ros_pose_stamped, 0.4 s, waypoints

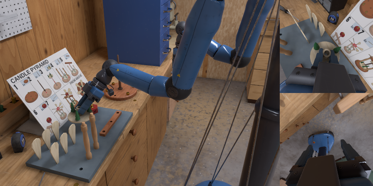R 425 -177 132, 0 0 -100, 0 -100 0, 94. L 530 428 114, 23 67 -71, 95 -32 0, 24. Base. Camera -293 913 692, 60 -63 -48, -73 -68 -3
right_pose: {position: {x: 0.4254, y: -0.1771, z: 0.1316}, orientation: {x: 1.000, y: 0.000, z: 0.000, w: 0.000}}
right_gripper: {position: 0.0940}
left_pose: {position: {x: 0.5302, y: 0.4280, z: 0.1144}, orientation: {x: -0.751, y: -0.538, z: -0.312, w: 0.221}}
left_gripper: {position: 0.0242}
base: {forward: 0.0000, left: 0.0000, turn_left: 0.000}

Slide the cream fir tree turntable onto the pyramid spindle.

right_pose: {position: {x: 0.4257, y: -0.1770, z: 0.1315}, orientation: {x: 1.000, y: 0.000, z: 0.000, w: 0.000}}
left_pose: {position: {x: 0.5511, y: 0.3790, z: 0.1452}, orientation: {x: -0.824, y: -0.418, z: -0.341, w: 0.172}}
left_gripper: {position: 0.0000}
base: {forward: 0.0000, left: 0.0001, turn_left: 0.000}
